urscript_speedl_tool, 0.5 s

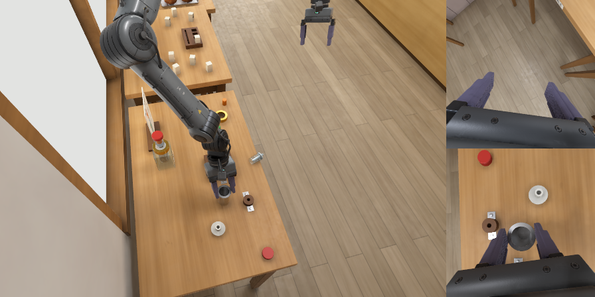R 15 850 385, 15 90 -41, -94 0 -34, 49. L 383 648 951, 7 89 -45, -86 28 43, 94. Base. Camera 944, 1 83 55, 100 -1 0

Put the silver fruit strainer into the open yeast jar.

speedl(in_tool([0.066, -0.002, -0.142, 0.01, 0.00, -0.02]), a=5) # right
rq_move(148) # right
speedl(in_tool([0.000, 0.000, 0.000, 0.00, 0.00, 0.00]), a=5) # left
rq_move(0) # left
set_base([0.000, 0.000, 0.000])
